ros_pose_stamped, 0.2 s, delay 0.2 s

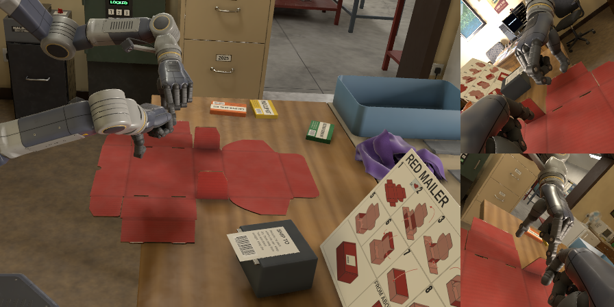R 517 -62 111, 17 32 -93, 41 84 37, 30, tips 16 15 107, 16 78 107, 6 44 74, -10 40 66, -22 39 60. L 558 70 114, 5 -28 -96, -19 94 -28, 72, tips 15 12 123, 16 -105 124, 6 -44 74, -10 -40 66, -21 -39 60. Base. Camera 549 -1104 675, 12 86 -49, 99 -9 9
right_pose: {position: {x: 0.5172, y: -0.0623, z: 0.1111}, orientation: {x: 0.221, y: 0.957, z: 0.180, w: 0.048}}
right_gripper: {position: 0.0305}
right_thumb: {thumb_x: 0.0162, thumb_y: 0.0154, thumb_z: 0.1073}
right_index: {index_x: 0.0161, index_y: 0.0781, index_z: 0.1074}
right_middle: {middle_x: 0.0062, middle_y: 0.0436, middle_z: 0.0741}
right_ring: {ring_x: -0.0097, ring_y: 0.0403, ring_z: 0.0658}
right_little: {little_x: -0.0215, little_y: 0.0395, little_z: 0.0597}
left_pose: {position: {x: 0.5576, y: 0.0697, z: 0.1136}, orientation: {x: -0.100, y: 0.985, z: -0.142, w: 0.011}}
left_gripper: {position: 0.0718}
left_thumb: {thumb_x: 0.0150, thumb_y: 0.0123, thumb_z: 0.1229}
left_index: {index_x: 0.0156, index_y: -0.1053, index_z: 0.1239}
left_middle: {middle_x: 0.0061, middle_y: -0.0437, middle_z: 0.0743}
left_ring: {ring_x: -0.0099, ring_y: -0.0402, ring_z: 0.0660}
left_little: {little_x: -0.0215, little_y: -0.0390, little_z: 0.0596}
base: {forward: 0.0000, left: 0.0000, turn_left: 0.000}

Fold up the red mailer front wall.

right_pose: {position: {x: 0.4839, y: -0.0534, z: 0.1064}, orientation: {x: 0.358, y: 0.912, z: 0.183, w: 0.083}}
right_gripper: {position: 0.0304}
right_thumb: {thumb_x: 0.0158, thumb_y: 0.0149, thumb_z: 0.1073}
right_index: {index_x: 0.0161, index_y: 0.0779, index_z: 0.1074}
right_middle: {middle_x: 0.0062, middle_y: 0.0438, middle_z: 0.0734}
right_ring: {ring_x: -0.0098, ring_y: 0.0403, ring_z: 0.0657}
right_little: {little_x: -0.0214, little_y: 0.0395, little_z: 0.0598}
left_pose: {position: {x: 0.5676, y: 0.0644, z: 0.1091}, orientation: {x: -0.121, y: 0.987, z: -0.106, w: 0.008}}
left_thumb: {thumb_x: 0.0151, thumb_y: 0.0127, thumb_z: 0.1228}
left_index: {index_x: 0.0154, index_y: -0.1052, index_z: 0.1240}
left_middle: {middle_x: 0.0061, middle_y: -0.0437, middle_z: 0.0751}
left_ring: {ring_x: -0.0102, ring_y: -0.0402, ring_z: 0.0669}
left_little: {little_x: -0.0212, little_y: -0.0388, little_z: 0.0602}
